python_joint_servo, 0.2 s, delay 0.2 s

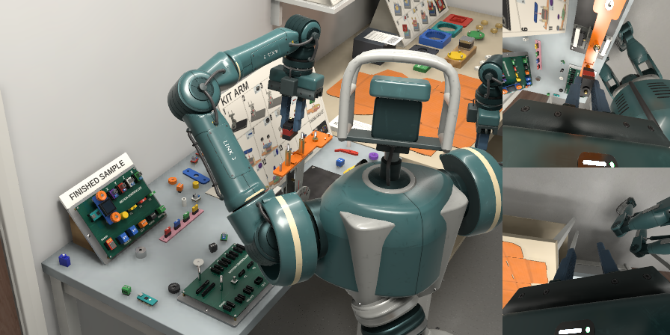R joints 93 96 -63 125 -72 115 -24, 271 -411 959, 0 0 -100, -84 55 0, 40. L joints 137 19 -99 91 -42 106 21, 343 61 1087, -11 14 -98, -78 -63 0, 19. Torso joints 251. Base. Camera -1003 693 1935, 78 -31 -54, -37 -93 0
right.servo_j([1.628, 1.683, -1.093, 2.178, -1.253, 2.004, -0.427])
right.gripper.move(0.040)
left.servo_j([2.394, 0.323, -1.730, 1.585, -0.735, 1.849, 0.361])
left.gripper.move(0.019)
torso.move(0.251)
base.move(0.000, 0.000, 0.000)

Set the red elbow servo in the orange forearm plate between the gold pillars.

right.servo_j([1.627, 1.685, -1.094, 2.179, -1.253, 2.001, -0.428])
left.servo_j([2.347, 0.288, -1.736, 1.627, -0.782, 1.773, 0.327])
left.gripper.move(0.009)
